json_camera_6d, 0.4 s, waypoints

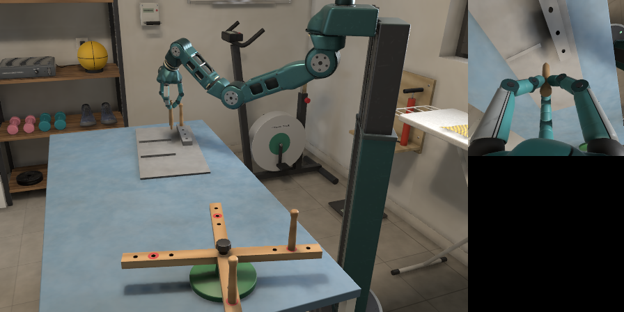R -255 -205 1709, -2 92 40, 77 27 -58, 8, tips 0 -12 151, 10 6 151, -11 7 151. Base. Camera 673, 2 -92 -40
{"arm": {"position": [-0.255, -0.205, 1.709], "rotation": [0.638, -0.298, 0.711, 0.770, 0.269, -0.578], "gripper": 0.008, "thumb": [0.000, -0.012, 0.151], "index": [0.010, 0.006, 0.151], "middle": [-0.011, 0.007, 0.151]}, "base": [0.000, 0.000, 0.000]}

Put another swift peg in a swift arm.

{"arm": {"position": [-0.269, -0.153, 1.571], "rotation": [0.454, -0.347, 0.821, 0.891, 0.196, -0.410], "gripper": 0.015, "thumb": [0.000, 0.010, 0.137], "index": [-0.017, -0.010, 0.131], "middle": [0.016, -0.009, 0.131]}, "base": [0.000, 0.000, 0.000]}
